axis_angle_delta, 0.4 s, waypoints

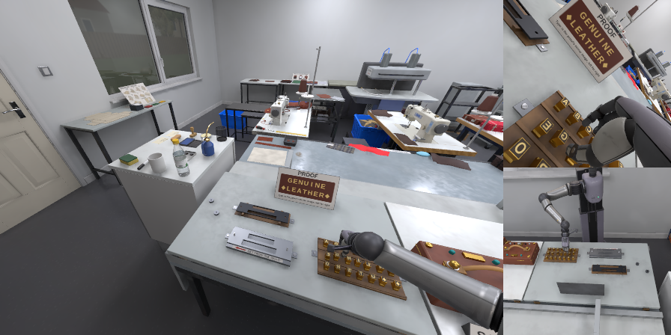R 497 -326 68, 0 0 -100, 95 -30 -1, 19, tips 13 17 105, 13 61 105, 5 37 62, -9 34 56. Base. Camera 139 -3 672, 82 0 -57, 0 -100 0

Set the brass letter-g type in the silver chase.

position: -0.1 -0.1 -0.7; rotation: 0.00 -0.96 -0.28 0.1; gripper: 1.9; thumb: -0.1 0.1 0.0; index: 0.0 -0.1 0.0; middle: 0.0 0.0 0.0; ring: 0.0 0.0 0.0
base: 0.0 0.0 0.0
